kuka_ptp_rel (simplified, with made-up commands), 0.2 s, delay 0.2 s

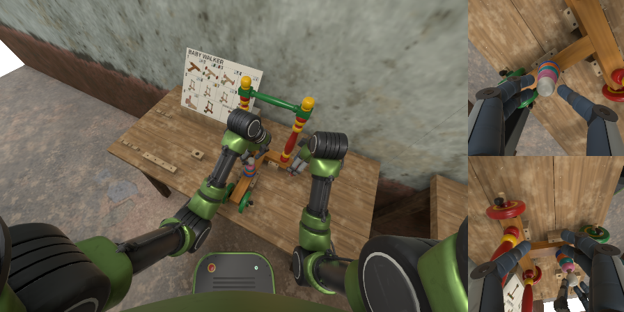R joints 5 1 133 -4 -97 -153, 470 -232 206, 4 24 -97, -87 49 8, 44, tips 0 -31 145, 12 30 147, -12 30 147. L joints -33 21 107 17 -98 150, 498 -70 206, 1 11 -99, 37 -93 -10, 33, tips 0 25 144, 12 -25 147, -12 -26 147. Torso joints 589. Base. Head 0 57. Camera 103 -1 841, 54 0 -84, 0 -100 0

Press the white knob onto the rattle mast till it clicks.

R: GRIP(44.1)
L: PTP_REL {A1 2.41, A2 -1.06, A3 3.28, A4 -1.02, A5 -1.30, A6 0.07}
L: GRIP(35.2)
